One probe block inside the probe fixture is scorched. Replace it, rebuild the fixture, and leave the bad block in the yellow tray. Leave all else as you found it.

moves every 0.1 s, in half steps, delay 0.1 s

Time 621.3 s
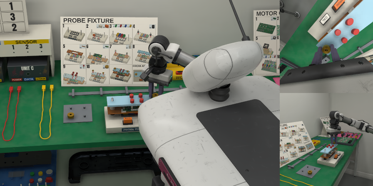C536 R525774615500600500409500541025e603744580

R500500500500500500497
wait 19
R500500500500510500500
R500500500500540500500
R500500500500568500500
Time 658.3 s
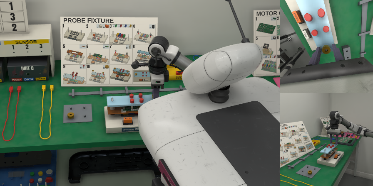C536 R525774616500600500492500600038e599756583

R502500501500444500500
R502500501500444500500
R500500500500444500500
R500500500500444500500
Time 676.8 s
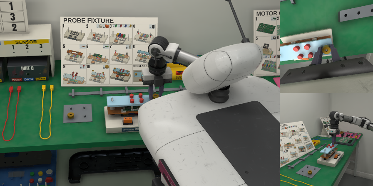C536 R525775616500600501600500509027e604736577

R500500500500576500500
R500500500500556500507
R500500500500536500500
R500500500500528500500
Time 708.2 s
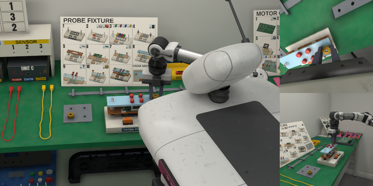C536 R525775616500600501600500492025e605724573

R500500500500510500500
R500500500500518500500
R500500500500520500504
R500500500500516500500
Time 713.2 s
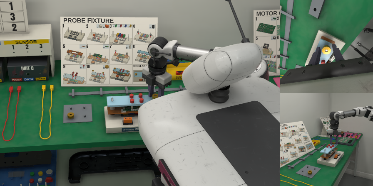C536 R525775616500600501572500431038e601710567

R498498499500468500500e515560525
R500498500500466500500e511552521
R500498500500466500500e504532512
R500498500500468500500
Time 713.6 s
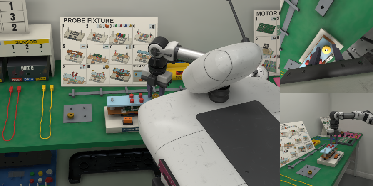C536 R525775615500600501586501449038e604720571

R500500500500476500500
R500500500498484499500
R500500500
R500500500500498500500
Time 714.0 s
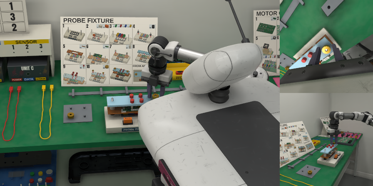C536 R525775615500600500593500464038e604723572

hold
R500500500500500500493
hold
hold
R500500500500500500493
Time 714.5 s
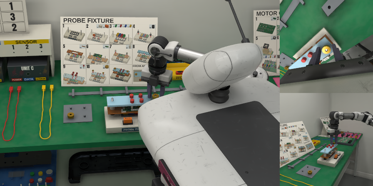C536 R525775615500600500593500464031e604723572

hold
R500500500500500500493
hold
R500500500500500500493
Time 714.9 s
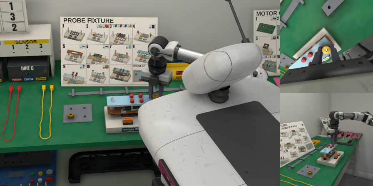C536 R525775615500600500593500464026e604723572

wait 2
R500500500500502500500
R500500500500504500500
R500500500500506500500
R500500500500508500500
R500500500500498500500
hold
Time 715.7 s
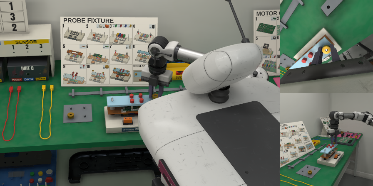C536 R525775615500600500592500461026e604722572

hold
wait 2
R500500500500500500515
R500500500500500500512
hold
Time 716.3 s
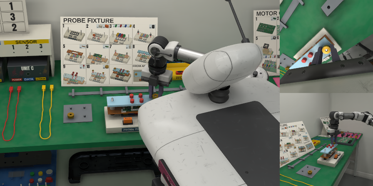C536 R525775615500600500593500463026e604722572

hold
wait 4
R500494500
R500486500
R500478500
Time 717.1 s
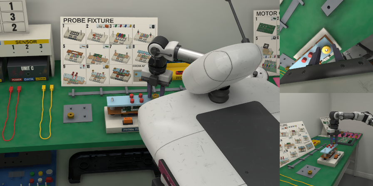C536 R525774615500600500593500463038e604722572

R500470500500498500500
R496464500500490500500
R487460499500482500500
R471468498500474500500
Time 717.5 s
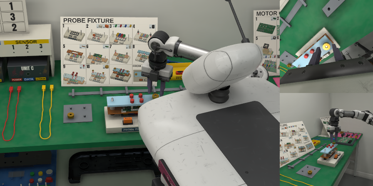C536 R525768615500600500594500466038e603720572

R459478498500468500500
R452490499500466500500
R450498498500466500500
R448502497500466500500
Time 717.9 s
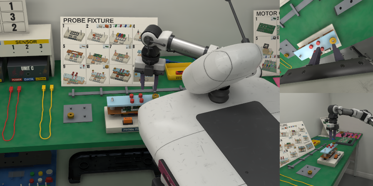C536 R517763615500600500599500487038e597719576

R445502497500464500500
R445502497500464500500
R447502496500466500500
R448502497500466500500
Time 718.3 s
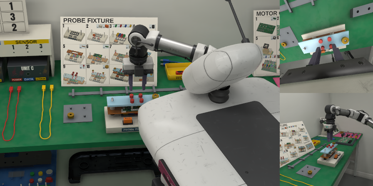C536 R506763614500600500599500514038e588720582

R447502498500466500500
R446502500500466500500
R448502501502464501500
R449502499502464501500
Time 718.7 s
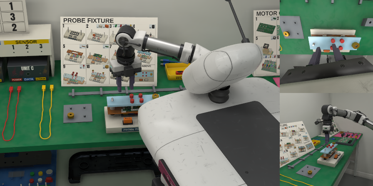C536 R494764614500600500592500538038e578721587

R447502498500466500500
R445502497500466500500
R445502497500466500500
R447502496499466502500
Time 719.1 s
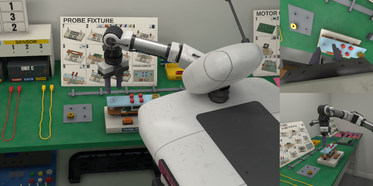C536 R483764614500600500579500561038e568723590

R448504497499464502500
R449504499502464501500
R449504499502466501500
R448504497500466500500
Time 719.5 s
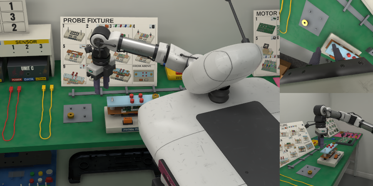C536 R472765613500600500560500580038e557725592

R448504497500466500500
R448502497500466500500
R447502496500466500500
R447506496502464501500
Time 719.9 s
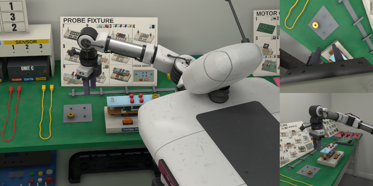C536 R460765612500600499538500592038e546726593

R448512497502464501500
R452520499500466500500
R456526499500466500500
R462534498501466503500
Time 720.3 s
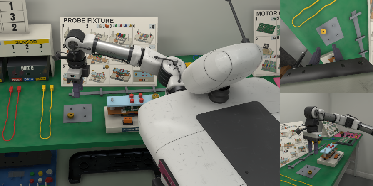C536 R449768611501600500513500599038e535728592

R469542497501468503500
R478552498500478500500
R484558500500488500500
R493558500
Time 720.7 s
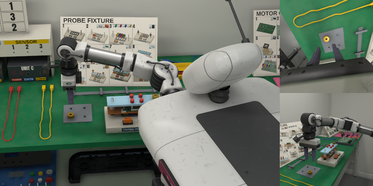C536 R442777611500600500491500600038e529733592

R497554501
R500546500
R500536500
R502524501
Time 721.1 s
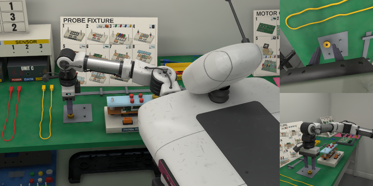C536 R441788611500600500489500599038e530739594

R502516501
hold
hold
hold
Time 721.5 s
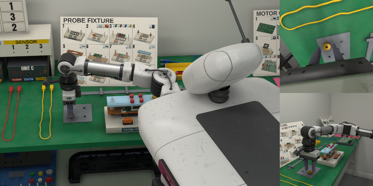C536 R442792611500600500489500599038e530741594

R500504500500504500500
R500510500500508500500
R500516500500512500500
R500518500500514500500
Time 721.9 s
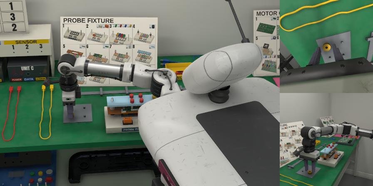C536 R441794611500600500493500600038e530741594

R500518500500512500500
R500514500500510500500e499514502
R500508500
hold
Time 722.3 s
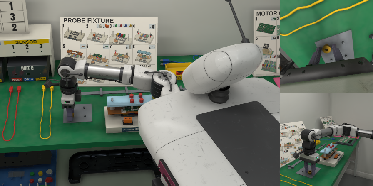C536 R441797611500600500501500600038e530743594

hold
R500500500500500500494
hold
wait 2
R500500500500500500494
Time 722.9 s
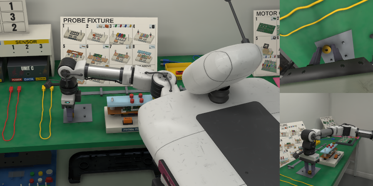C536 R441797611500600500501500600032e530744594

R500500500500500500494
R500500500500500500494
R500500500500500500494
hold
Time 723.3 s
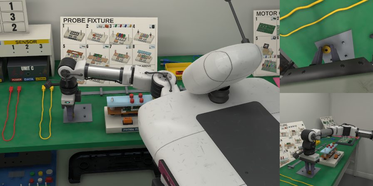C536 R441797611500600500501500600024e530744594

hold
hold
R500500500500500500494
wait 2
R500494500
R501488498
R501480498
R500476500500498500500
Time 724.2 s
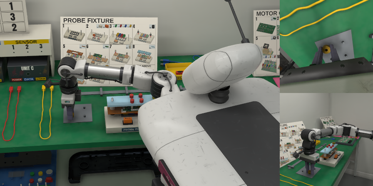C536 R442796611500600500501500600024e530743594

R500470500
R497464501500498500500
R499450502500498500500
R502436501500496500500
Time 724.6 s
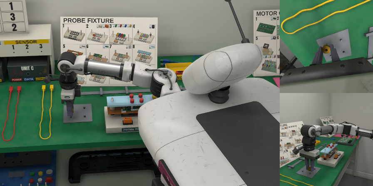C536 R441790611500600500500500600024e530740594

R509424501500496500500
R519418500501496498500
R539426501500496500500
R557438499500496500500
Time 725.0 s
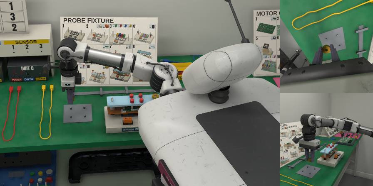C536 R443774611500600500497500600024e530733592

R573458500498496499500
R580476499498494499500
R587490499
R591498497498496499500
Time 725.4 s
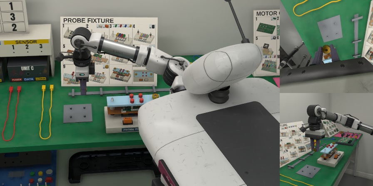C536 R458765611500600500494500600024e544728593

R586500496498496499500
R577500497500496500500e578482487
R560506497500496500500e565480486
R546512498
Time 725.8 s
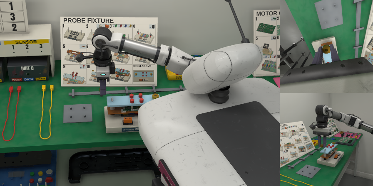C536 R476764611499600500491500600024e562727592

R527518498498498499500
R513520498
R504516500
R502514501
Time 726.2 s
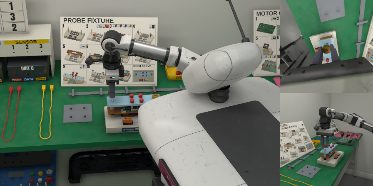C536 R483768610500600499489501599024e569727591

hold
hold
hold
hold
R499502502
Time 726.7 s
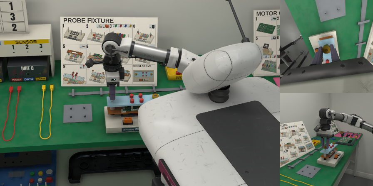C536 R483769610500600499489501599024e570728591

R499504502
hold
R500502500
R500504500
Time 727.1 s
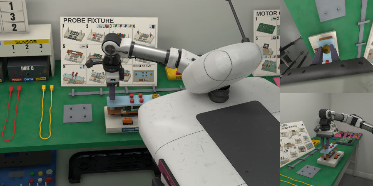C536 R483770611500600499489501599024e570728592

R502504501
R502504501
R500504500
hold
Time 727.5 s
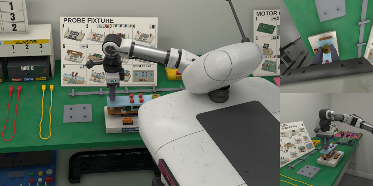C536 R483771611500600499489500599024e570729592

R500504500500498500500
hold
R501504498
R501504498
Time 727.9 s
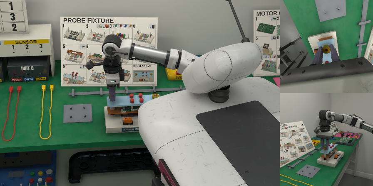C536 R483772611500600500488500599024e570729592

R500504500
hold
R498502499
R498504499
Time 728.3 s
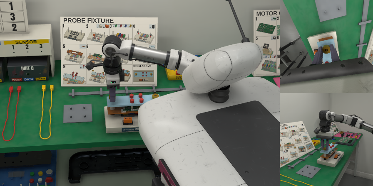C536 R483773611500600500488500599024e570729592

hold
R500504500
R500504500
hold
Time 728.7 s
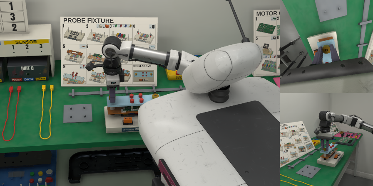C536 R483773611500600500488500599024e570730592

hold
R498502499500500500507
hold
hold
hold
hold
R500502500
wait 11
R500502500500508500500
R500502500500520500500
R500502500500528500500
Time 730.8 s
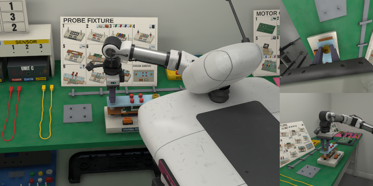C536 R483773611500600500491500600024e570730592

R500502500500530500500
R500502500500532500500
R500502500500532500500
R500502500500532500500
